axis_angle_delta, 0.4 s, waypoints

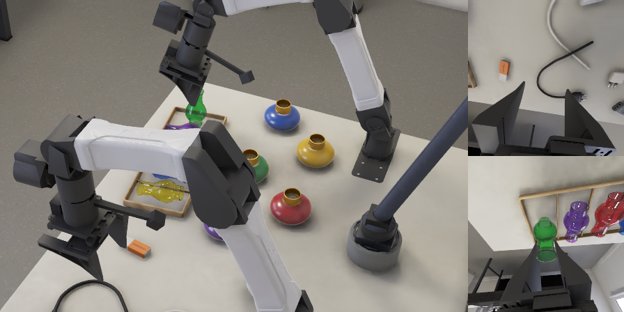R 465 -223 78, 28 6 -96, -17 98 1, 30. L 397 296 108, -3 -5 -100, 4 100 -5, 75. Camera -78 1066 1100, 25 -72 -65, -93 -36 4

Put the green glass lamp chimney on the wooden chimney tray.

right position: 0.2 0.0 0.0; rotation: 0.20 -0.98 0.00 1.2; gripper: 2.9
left position: 0.0 0.0 0.0
